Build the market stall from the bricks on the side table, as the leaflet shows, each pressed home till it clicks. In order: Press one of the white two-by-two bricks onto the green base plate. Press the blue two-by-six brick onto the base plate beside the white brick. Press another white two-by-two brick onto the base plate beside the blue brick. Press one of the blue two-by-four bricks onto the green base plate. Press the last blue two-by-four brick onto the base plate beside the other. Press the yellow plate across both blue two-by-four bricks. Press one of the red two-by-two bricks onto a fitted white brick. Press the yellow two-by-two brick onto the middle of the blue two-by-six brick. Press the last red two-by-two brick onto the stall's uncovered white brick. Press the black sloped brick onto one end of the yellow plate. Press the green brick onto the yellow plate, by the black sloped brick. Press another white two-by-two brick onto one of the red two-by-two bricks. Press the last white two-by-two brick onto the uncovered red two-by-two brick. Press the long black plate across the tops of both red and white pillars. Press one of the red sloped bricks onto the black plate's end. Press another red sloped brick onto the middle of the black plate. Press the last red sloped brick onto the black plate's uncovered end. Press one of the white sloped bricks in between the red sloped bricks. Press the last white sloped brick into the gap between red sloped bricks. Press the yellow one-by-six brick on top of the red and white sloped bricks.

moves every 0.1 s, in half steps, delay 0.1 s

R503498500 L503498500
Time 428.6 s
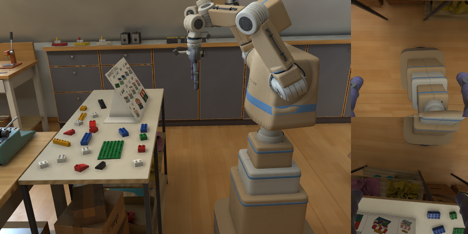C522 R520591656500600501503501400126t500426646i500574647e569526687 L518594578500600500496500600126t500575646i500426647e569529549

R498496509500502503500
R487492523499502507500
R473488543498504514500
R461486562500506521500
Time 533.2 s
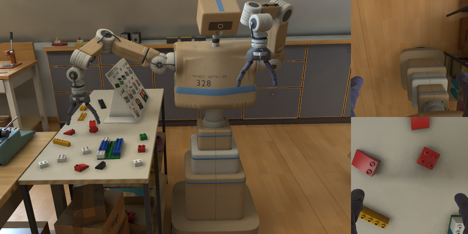C522 R386649606500600500600500503126t500426647i500573647e412560651 L580594566500600500400500501126t500575646i500426647e611529615

Rt500507500i500494500
R502496504t500513500i500488500
R499496513i500489500
R491496537t500509499i500490499
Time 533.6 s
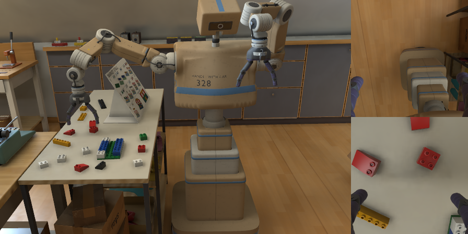C522 R386648606500600500600500503113t500435647i500564647e412560651 L580594566500600500400500501126t500575646i500426647e611529615

R481498566t500507499i500490499
R474496592t500506500i500489500
R469496606t500506500i500488500
R468496614t500506500i500488496
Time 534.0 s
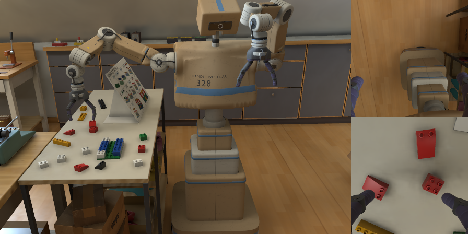C522 R381648622500600500600500503092t500444646i500552647e413559661 L580594566500600500400500501126t500575646i500426647e611529615

R468496611t500507500i500488492
R466496612t500508500i500486485
R468498611t500508498i500490488
R468502608t500508494i500496493
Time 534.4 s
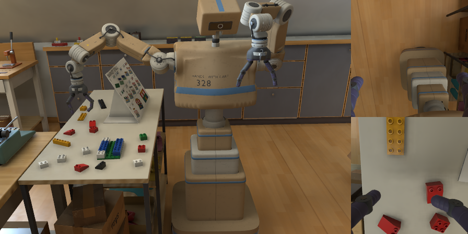C522 R373649646500600500600500503065t500453646i500534635e417557673 L580594566500600500400500501126t500575646i500426647e611529615

R470508599t500508491i500499497
R477520579t500510488
R483534558t500510494i500497499
R492542530t500508500i500489496
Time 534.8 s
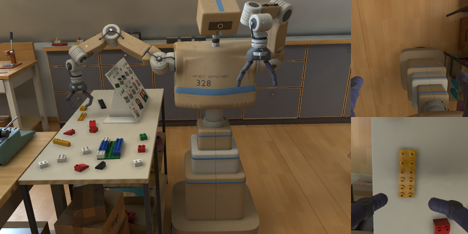C522 R367653665501600500600499503049t500465635i500531630e418558679 L580594566500600500400500501126t500575646i500426647e611529615

R498542511t500499500i500500501
R500532506t500499495i500503501
R503522503t500499496
hold
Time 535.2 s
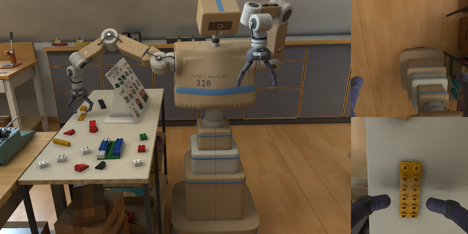C522 R366661668500600500600500503045t500468632i500529630e415564680 L580594566500600500400500501126t500575646i500426647e611530615

R503500500t500501499
hold
R501498501t500500499
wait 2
R501512501t500503500i500495500
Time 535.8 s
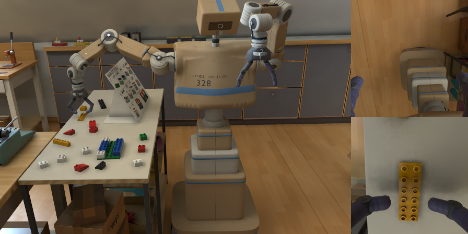C522 R366662668500600500600500503046t500468630i500531631e415564680 L580594566500600500400500501126t500575646i500426647e611529615

R501528501
R500526500t500504500i500495500
R501512501t500506500i500495500
Ri500495500
